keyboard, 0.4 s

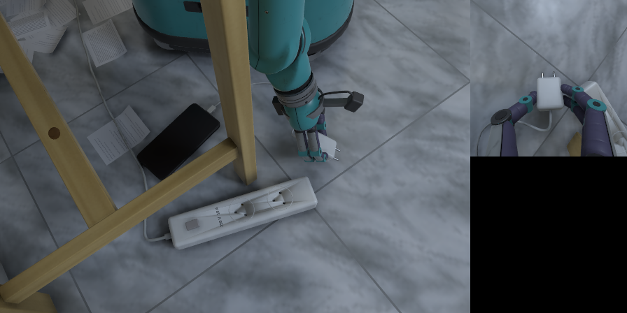R 97 629 304, 34 92 -21, -25 -13 -96, 29, tips 0 -20 121, 10 23 123, -10 23 123. Camera 688, -7 91 41, 100 7 0

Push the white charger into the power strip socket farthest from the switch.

> a9 r12 s15 i2 q5 j14 x15
